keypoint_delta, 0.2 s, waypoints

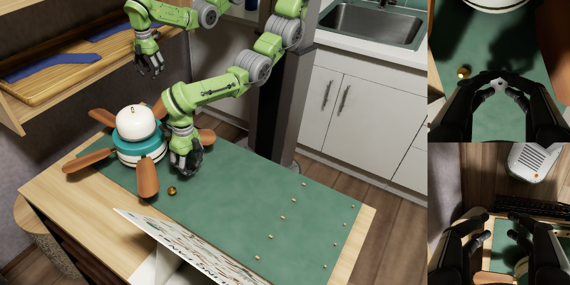R -267 648 1084, 0 100 0, 89 0 -45, 31, tips 18 -24 146, 18 23 146, -18 23 146, -18 -23 146. L -101 726 654, 0 100 0, 58 0 81, 0, tips 18 9 144, 18 -5 145, -18 -14 146, -18 20 147. Base. Camera 786, -2 69 72, 100 3 0

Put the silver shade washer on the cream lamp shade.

R500500500495500503503500498t500500500i500500500m500500500r500500500 L485460509500501500500501500t500499500i500507496m500507497r500488496 B500500500
